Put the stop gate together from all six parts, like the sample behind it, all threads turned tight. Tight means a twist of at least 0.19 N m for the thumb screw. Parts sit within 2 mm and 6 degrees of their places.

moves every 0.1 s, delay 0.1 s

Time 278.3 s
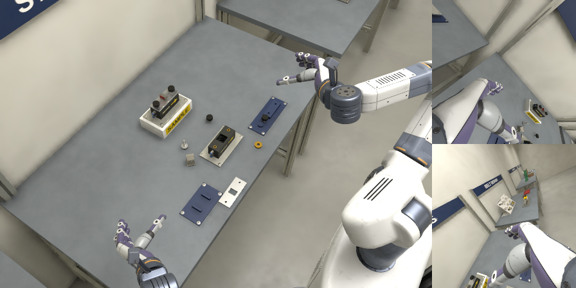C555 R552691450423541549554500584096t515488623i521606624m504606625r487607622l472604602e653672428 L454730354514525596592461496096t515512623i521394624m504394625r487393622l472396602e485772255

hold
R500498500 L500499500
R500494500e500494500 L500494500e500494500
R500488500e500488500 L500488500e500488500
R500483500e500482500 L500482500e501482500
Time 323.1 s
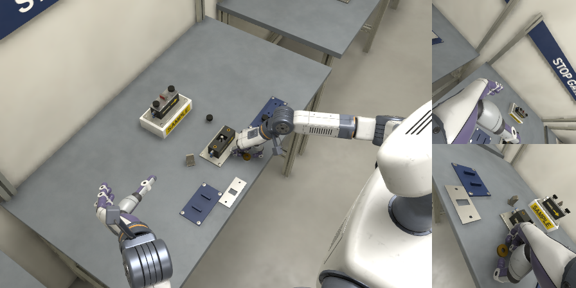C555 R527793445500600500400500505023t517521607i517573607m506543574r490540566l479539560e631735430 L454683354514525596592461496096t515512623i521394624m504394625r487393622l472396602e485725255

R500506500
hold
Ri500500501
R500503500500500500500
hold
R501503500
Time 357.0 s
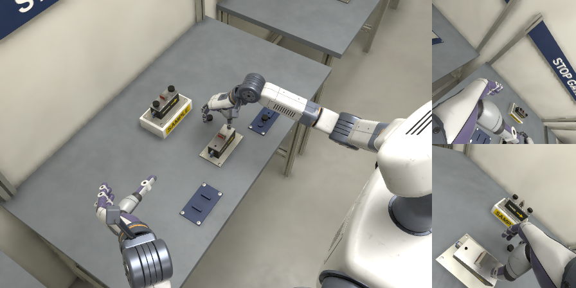C555 R500770468498600495407500538070t515505625i524590626m506590626r490540566l479540559e600736432 L454683354514525596592461496096t515512623i521394624m504394625r487393622l472396602e485725255

R486502533503484500500t500512500i500489500m500488500
R488509528503485500500t500510500i500489500m500493500
R490516522502486500500t500502500i500494500m500494500
R495518513502490500500t500502500i500496500
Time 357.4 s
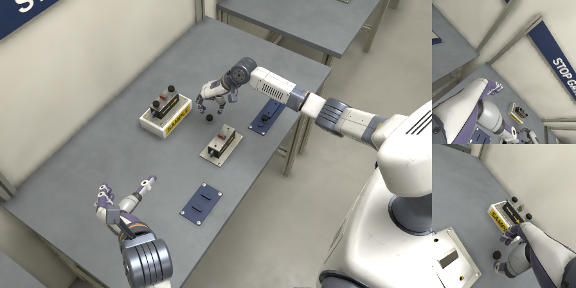C555 R495771482500600498401500516042t515519625i524576626m506575626r490540566l479540559e588727437 L454683354514525596592461496096t515512623i521394624m504394625r487393622l472396602e485725255

R498515506502494500500t500502499i500497499m500497499
R500509501t501512498i499493499m500494498r500501498l500500498
Rt500503499i500498499m500498499r500501500l500499500
Rt500498501i500502501m500501501r500500501
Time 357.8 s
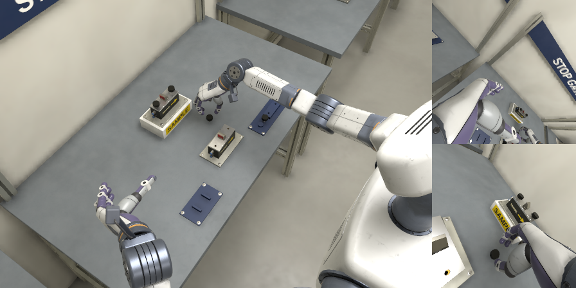C555 R493777486500600500400500505032t515523624i523570625m506571625r490540565l479540559e582724437 L454683354514525596592461496096t515512623i521394624m504394625r487393622l472396602e485725255

Rt499495501l500500501
hold
hold
Ri500500499
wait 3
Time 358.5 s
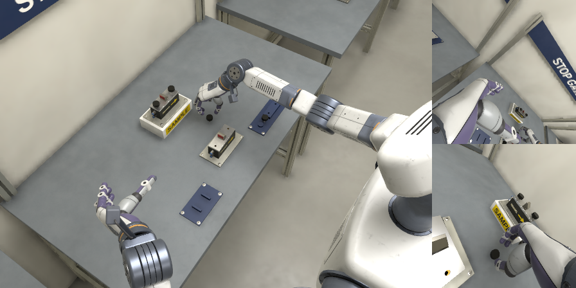C555 R493777485500600500400500506035t515522624i523572625m506572626r490540566l479539559e582724437 L454683354514525596592461496096t515512623i521394624m504394625r487393622l472396602e485725255

R500505500
R500510500
R500515500
R500516500
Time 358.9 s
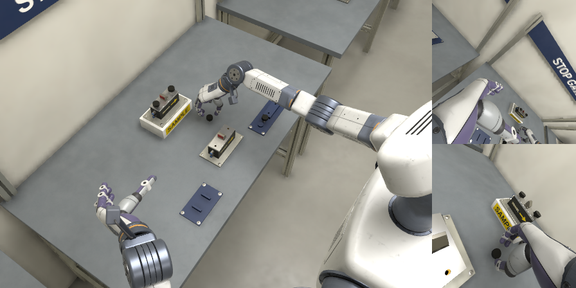C555 R493780486500600500400500505035t515522624i523572625m506572626r490540566l479539559e581724436 L454683354514525596592461496096t515512623i521394624m504394625r487393622l472396602e485725255

R500514500
R500509500
R500504500
hold
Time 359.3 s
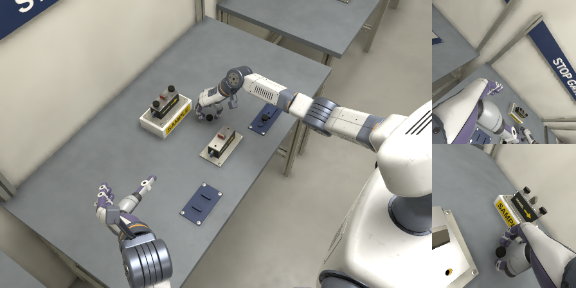C555 R493785486500600500400500505035t515522624i523572625m506572626r490540566l479539559e579725435 L454683354514525596592461496096t515512623i521394624m504394625r487393622l472396602e485725255

hold
Rt500505500i500496500m500494500
hold
Rt500505500i500496500m500494499
Rt500504500i500496500m500494499
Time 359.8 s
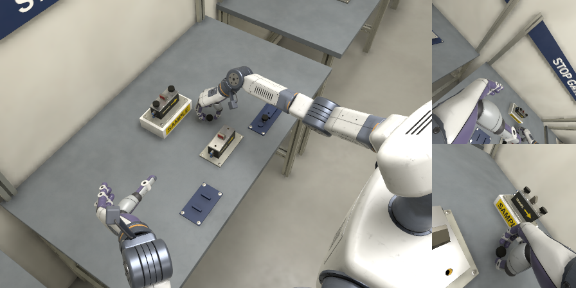C555 R493785485500600500400500506028t515525624i523569625m506567626r490540566l479539559e579725435 L454683354514525596592461496096t515512623i521394624m504394625r487393622l472396602e485725255

Rt500504500i500496500m500495500
Rt500504500i500496500m500496500
Rt500499500i500496500m500501500
Ri500496501
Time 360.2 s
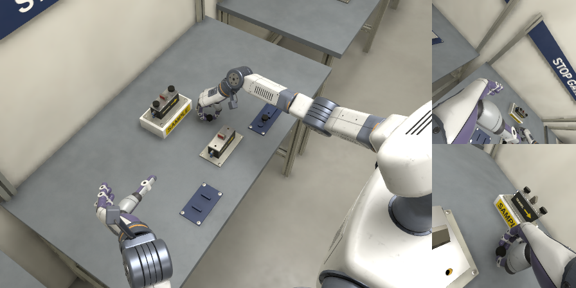C555 R493785485500600500400500506020t515528625i523564625m506563626r490540566l479539559e579725435 L454683354514525596592461496096t515512623i521394624m504394625r487393622l472396602e485725255

Rt500502499i500501500m500499499
Rt501510498i500499499m500496499r500500499l500500499
Rt501513497i499498498m500494498r500500497l500500497
Rt500510498i499496499m500495499l501500497
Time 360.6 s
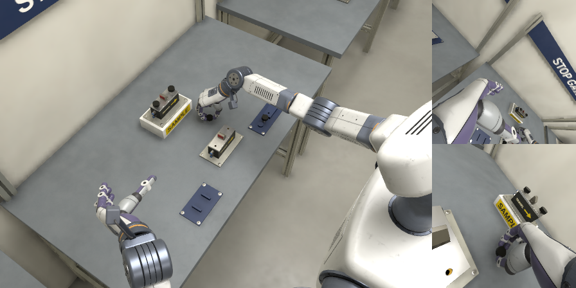C555 R493785486500600500400500506019t515529624i524564625m506563625r490540566l479539559e579725435 L454683354514525596592461496096t515512623i521394624m504394625r487393622l472396602e485725255

R500498500t500509498i499495499m500494498r500500497
R500493500500499500500t500511497i499494498m500493497r500500497l501501498
R500485500500494500500r500500497l501500498
R500475500500487500500r500500497l500500498
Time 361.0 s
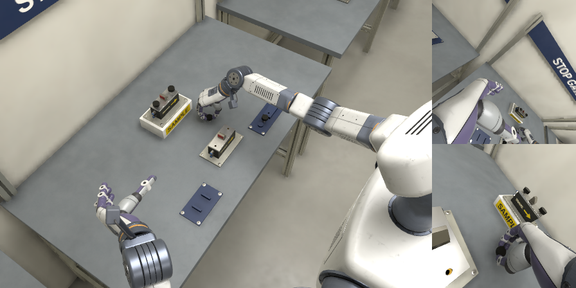C555 R493784485500600500400500505018t515530624i523563625m506562625r490540562l479540556e580725435 L454683354514525596592461496096t515512623i521394624m504394625r487393622l472396602e485725255

R500467498500478500500t501513497r500500497l500500498
R501465493500471500500l500500498
R502470486500467500500t501515496i500494499m500493498r500501498l500501498
R502478479500466500500t501516495i499493498m500492497r500501498
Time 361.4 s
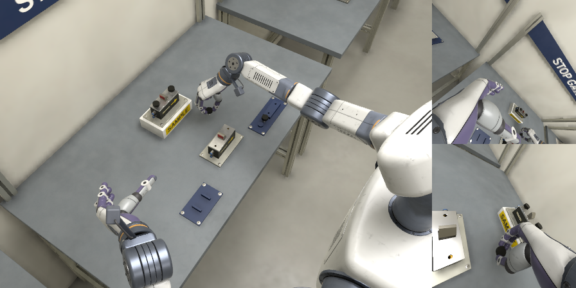C555 R494772484500600500403500477017t516530624i523563625m506562625r490540559l479540553e577718439 L454683354514525596592461496096t515512623i521394624m504394625r487393622l472396602e485725255

R503487472499466499500m499491497l500501499
R504493467499466499500m499491496r499501499l500501499
R505497463499466500500t500516495
R506500461500466500500
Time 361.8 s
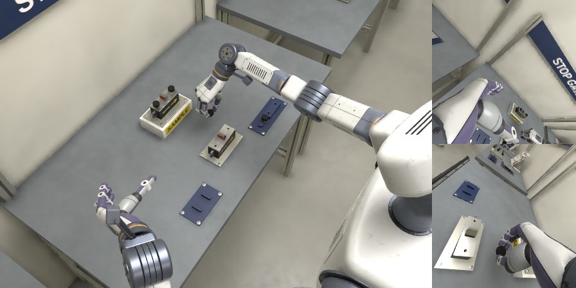C555 R495765474500600500425500434017t516531624i523563625m506562625r490541557l479541552e571712439 L454683354514525596592461496096t515512623i521394624m504394625r487393622l472396602e485725255

R506501460500466499500r500501499
R505501462499466499500
R505504465499467499500
R504507468500469499500
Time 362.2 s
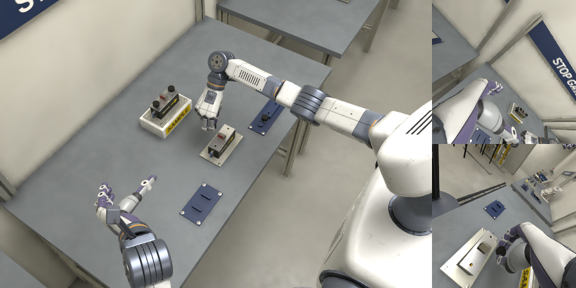C555 R497765458499600500465500406017t516531624i523563625m506562625r490542556l478542551e568714436 L454683354514525596592461496096t515512623i521394624m504394625r487393622l472396602e485725255

R503511474500475499500
R502511484499484499500
R502509493499492500500
hold
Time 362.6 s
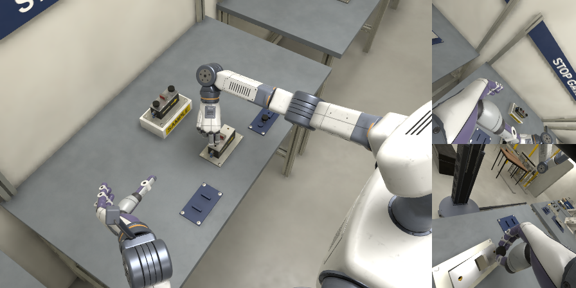C555 R499769448500600500500500400017t516531624i523563625m506562625r490542556l478542551e564715432 L454683354514525596592461496096t515512623i521394624m504394625r487393622l472396602e485725255

hold
R500500500
hold
hold
hold
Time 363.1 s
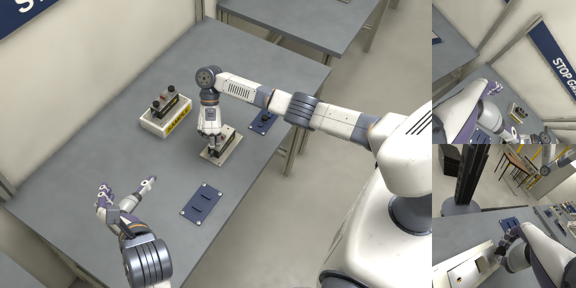C555 R499770447500600500503500400017t516531624i523563625m506562625r490542556l478542551e563715432 L454683354514525596592461496096t515512623i521394624m504394625r487393622l472396602e485725255

hold
R501501500500500502500
R502501500500500503500
R502502501
R500502501500500501500
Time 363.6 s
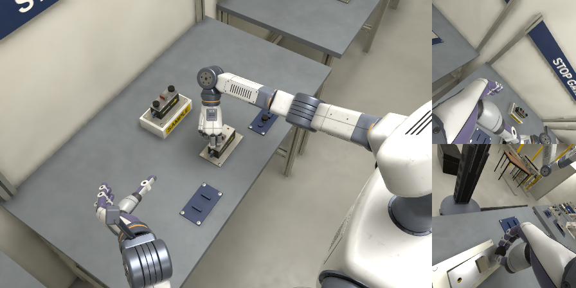C555 R499770447497600500503500400017t516531624i523563625m506562625r490542556l478542551e565716432 L454683354514525596592461496096t515512623i521394624m504394625r487393622l472396602e485725255

R499503500t499516495r500501499
R499503500
R500503500
R499503500
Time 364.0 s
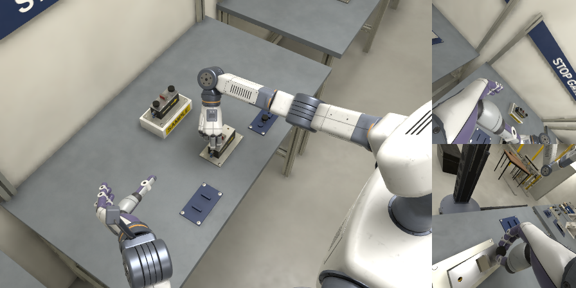C555 R499772447497600500503500400017t515531624i523563625m506562625r490543556l478542551e565717432 L454683354514525596592461496096t515512623i521394624m504394625r487393622l472396602e485725255

R499504500
R499504500
hold
hold
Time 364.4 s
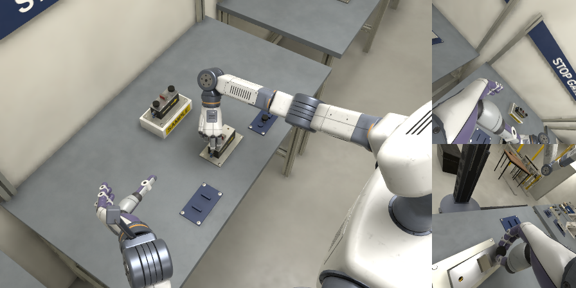C555 R499773447497600500503500400017t515531624i523563625m506562625r490543556l478542551e564716432 L454683354514525596592461496096t515512623i521394624m504394625r487393622l472396602e485725255

hold
R499501500500503498500t500518494i499493498m500490496
R499501500500508497500t500519494i499492498
R499501499500519497500
R499501499500530499500e531522506
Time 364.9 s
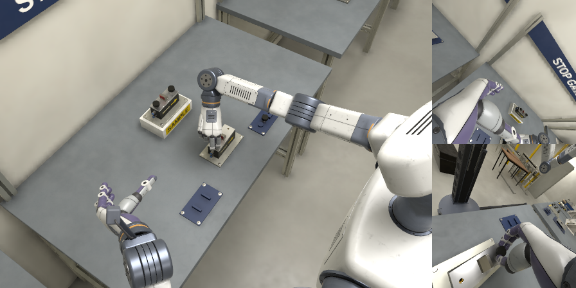C555 R499773447499600500498500400017t515531624i523563625m506562625r490543556l478542551e565717432 L454683354514525596592461496096t515512623i521394624m504394625r487393622l472396602e485725255

R500501500500542500500
R500501500500551500500t500518494i499493498
R500501500500556500500t500517495i499494498m500491497
R500501500500557501500t501516495
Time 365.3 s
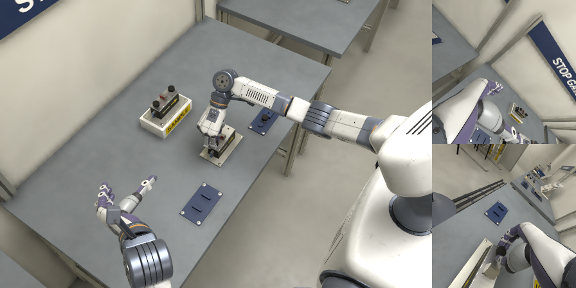C555 R499773447501600501445501416017t514530624i524562625m506562625r490543556l478542551e581728433 L454683354514525596592461496096t515512623i521394624m504394625r487393622l472396602e485725255

R500500500500556501500
R500501500500556501500t501515495i499495498m499492496e529527478
R500501500500557501500
R500500500500557501500
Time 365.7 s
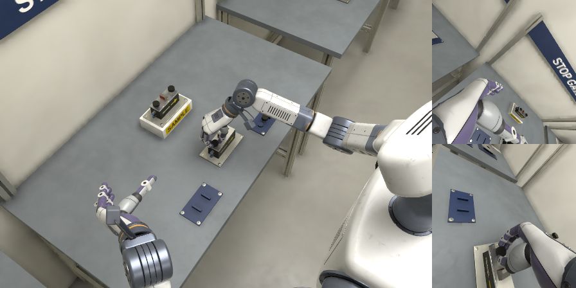C555 R499773447501600500402501481017t514530624i524562625m506562625r490543556l478542551e597740427 L454683354514525596592461496096t515512623i521394624m504394625r487393622l472396602e485725255

R500500500500556500500t502519494i499493498m500490496e492522462
R500500500500557500500t503524491i499490497m500487495
R500500500501557500500t503526490i498489496m499486494e473512466
R500500500501557499500e471501483
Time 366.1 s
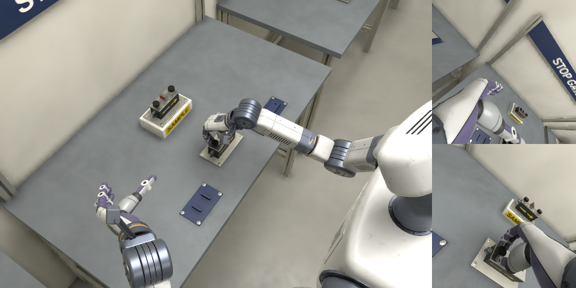C555 R499773447500600499419501558016t514531624i524562625m506562625r490543556l478542551e595749412 L454683354514525596592461496096t515512623i521394624m504394625r487393622l472396602e485725255

R499501500500556499500t503524491i498490497e469490502
R500501501500555499500e465484507
R501500501501546499500
R500500500501534499500t503523492m501488495
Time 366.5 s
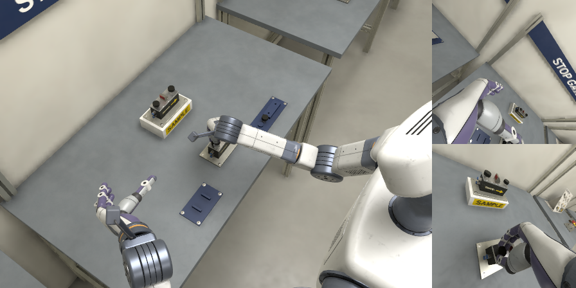C555 R499773447499600499485501599016t515531624i523562625m505562624r490543556l478542551e583747409 L454683354514525596592461496096t515512623i521394624m504394625r487393622l472396602e485725255

R500500500500518499500t502522492i499491497m501489495
R501500500500506500500t502520493m500489496
R501500500500501500500t502519494i499492498m499490496
Rt502518494i498493498
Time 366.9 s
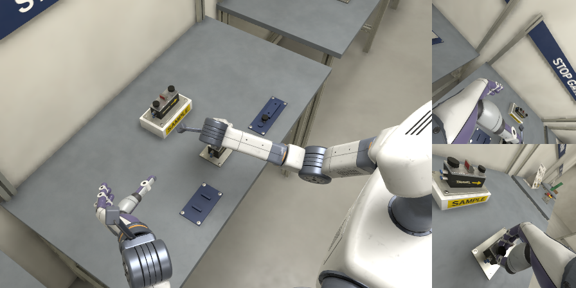C555 R499773447500600500516500599016t515531624i524562625m506562625r490543556l478542551e575745406 L454683354514525596592461496096t515512623i521394624m504394625r487393622l472396602e485725255

Rt501517495
Rt501513496i499495498m500493497
R500500500500498500500t500504499i500498499m500498499
R500500500500495500500t500499500i501501500m500501500e505500506
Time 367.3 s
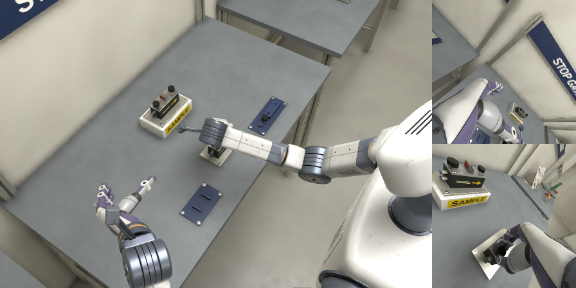C555 R499773447500600500517500599017t515530624i524563625m505562625r490543556l478542551e575745406 L454683354514525596592461496096t515512623i521394624m504394625r487393622l472396602e485725255

R500499500500487500500t500497500i500503500m500503500
R500498501500476500500t500496500i500505500m500505500
R500498501499461501500
R500499501499449500500i500502500m500504500
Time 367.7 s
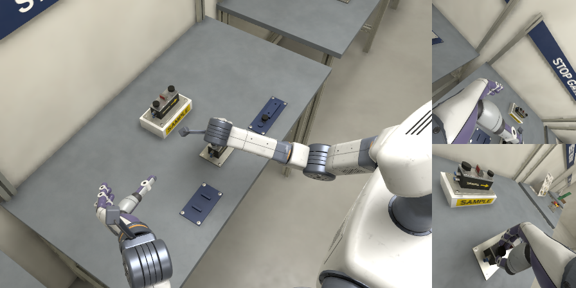C555 R499772447501600501498500600022t515527624i524566625m505564625r490543556l478542551e580746409 L454683354514525596592461496096t515512623i521394624m504394625r487393622l472396602e485725255

R501500500500443500500t500499500r500498502l500499501e547494534
R500499500500442501500r500499503l500499503
R500499500499443501500m501500500r500498507l500499503
R500499500499443501500l501498506
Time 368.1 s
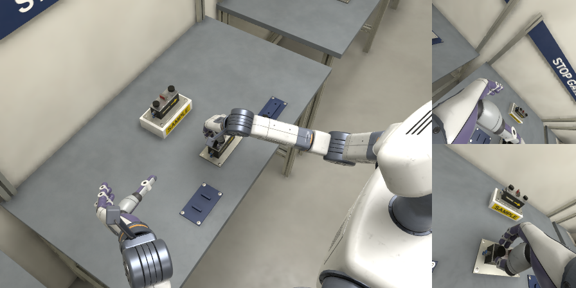C555 R499772447501600501429500570027t515525624i524568625m505568625r490541557l478541552e597744422 L454683354514525596592461496096t515512623i521394624m504394625r487393622l472396602e485725255

R499499500499444501500l501499504
R499499501499446501500r500500502l500500503
R499499500499447501500r500500502l500500502e490468527
R499499501499446501500r500500502e479466525
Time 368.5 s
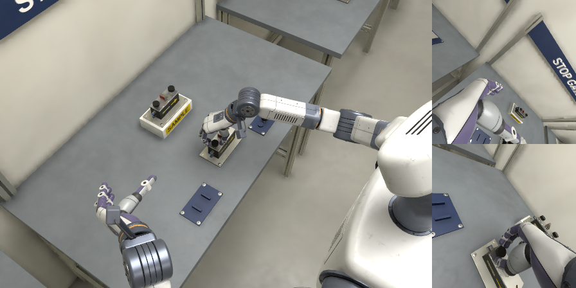C555 R499773447501600501400501497027t515525624i524568625m506568625r490540563l479539558e603733435 L454683354514525596592461496096t515512623i521394624m504394625r487393622l472396602e485725255

R500499502499445501500r500500502
R499499501498443500500
R498499499499442500500
R498499499499442500500l500500501
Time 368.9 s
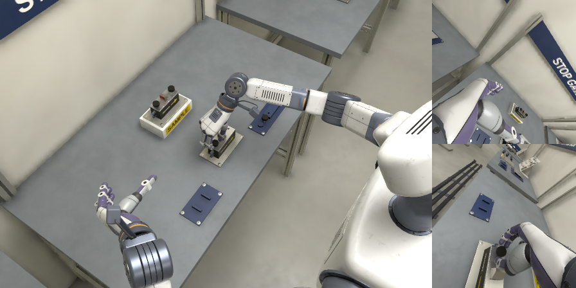C555 R499773447500600501432501427027t515525624i524568625m506568625r490540565l479539559e590722441 L454683355514525596592461496096t515512623i521394624m504394625r487393622l472396602e485725255

R499500499499450500500
R500501499500462499500
R501501499500477499500
hold
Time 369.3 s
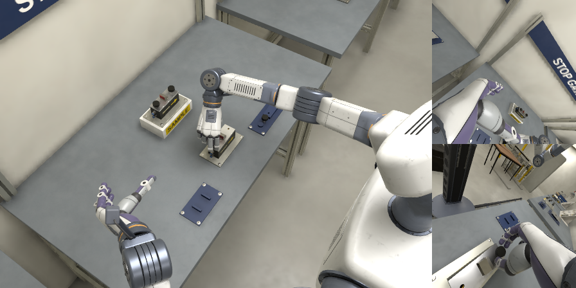C555 R499773447499600500495500400027t515525624i524568625m506568625r490540566l478539560e567713436 L453683354514525596592461496096t515512623i521394624m504394625r487393622l472396602e485725255

hold
hold
hold
R500500500500503500500t500505500i500496500m500496500
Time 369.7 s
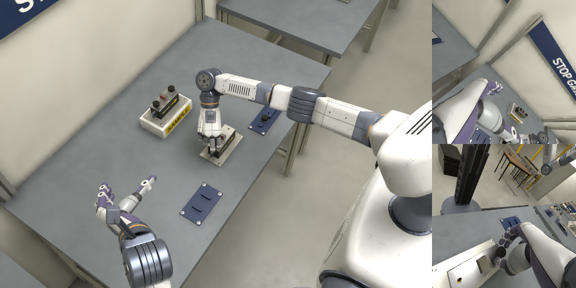C555 R499773447500600500503500400027t515525624i524568625m506568625r490540566l478539560e564711435 L454683354514525596592461496096t515512623i521394624m504394625r487393622l472396602e485725255

R500500500500508500500
R500500501500519500500t500502500i500496500m500496500
R500500500500530500500m500499501
R501501500500542500500t501509497i499498499m500498499r500500499l501500499e550521514
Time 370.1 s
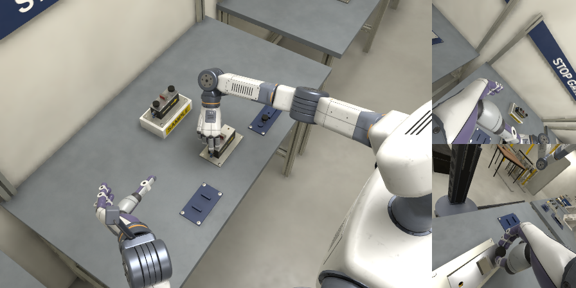C555 R499773447500600500490500401021t515527625i524564625m506564625r490540566l478539560e568714437 L454683354514525596592461496096t515512623i521394624m504394625r487393622l472396602e485725255

R501500500500551500500t502523492i498492497m499492496r500500497l501500497
R501499500500556500500t504534486i497485495m499486493
R500499499500556501500t505533486i498484494m499486493r500500497l501500497
R500498499500554501500t506532486i498483494m500486494r500500497l501500497e544516498
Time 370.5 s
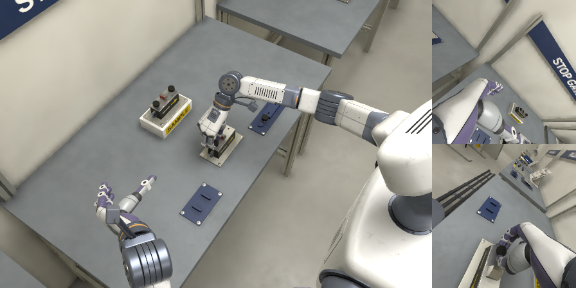C555 R499773447501600501430501429016t513532623i523563625m506562624r490540563l479539557e590722441 L454683355515525596592461496096t515512623i521394624m504394625r487393622l472396602e485725255

R499498499500551501500i497482494m500485494
R499498499500549501500t507531487i497483494m499486494r500500497l500500498
R499498498501548501500t507529488i497485495m499487494r500500497l500500498
R499499498501550501500t507525490i498488495m499489495l500500498e500523480
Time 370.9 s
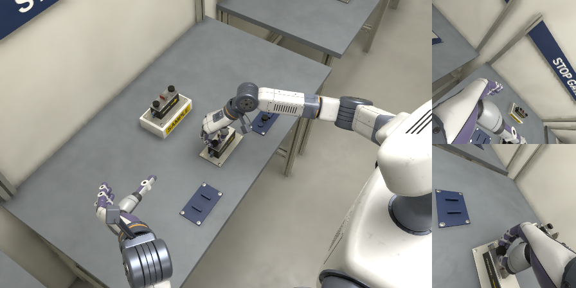C555 R499773447501600500400501496015t512532624i524563625m506562624r490540560l479539555e604728440 L454683354514525596592461496096t515512623i521394624m504394625r487393622l472396602e485725255

R499499499500553501500t507522492i498490496m500491496r500501498l500501498
R499499499500556500500t507519494m500492497
R498499499501557499500t506518494i498489497m500493497
R498499499501557499500r499501499l500501499
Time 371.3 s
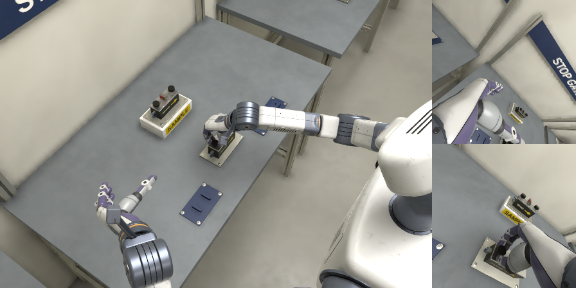C555 R500773447500600499424501565016t514531624i524563625m506561624r491541557l479540552e601738430 L454683355514525596592461496096t515512623i521394624m504394625r487393622l472396602e485725255

R498499500501556500500t504519493
R498499500501551500500
R498499500501541499500t505521493r500502499l500501499e460497480
R499499500501527499500t506523492i497489496m500492497
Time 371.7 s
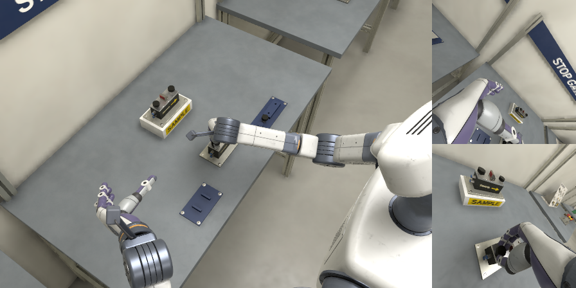C555 R499773447499600499492501600016t514531624i524563625m506561624r490541557l478541551e584743416 L454683354514525596592461496096t515512623i521394624m504394625r487393622l472396602e485725255

R499499500501513499500i497488496
R499499500500504499500
hold
hold
